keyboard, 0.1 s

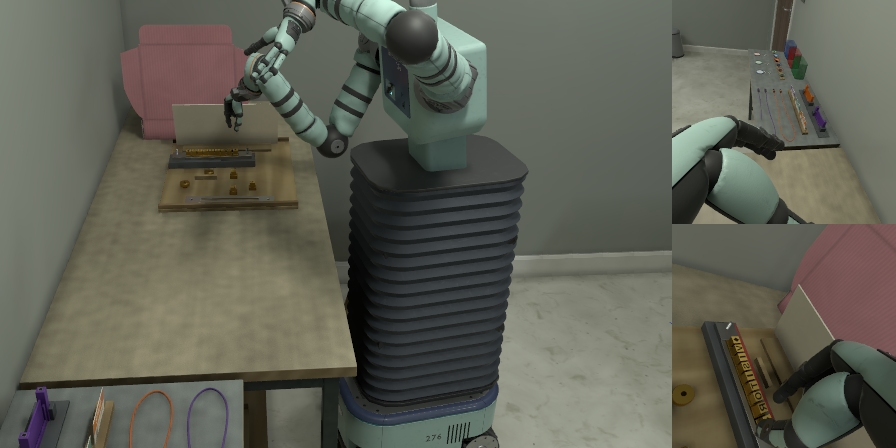R -260 714 1946, -8 100 -4, -63 -2 78, 9, tips 12 24 104, 13 55 106, 5 36 57. L -150 402 1438, -78 63 -4, -24 -24 94, 81, tips 13 10 103, 18 -89 104, 3 -89 105. Base. Camera 860, 1 46 89, 100 -2 0

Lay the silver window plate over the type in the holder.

R> d1 s15 k2 q9 j1 x1 middle 0 0 1
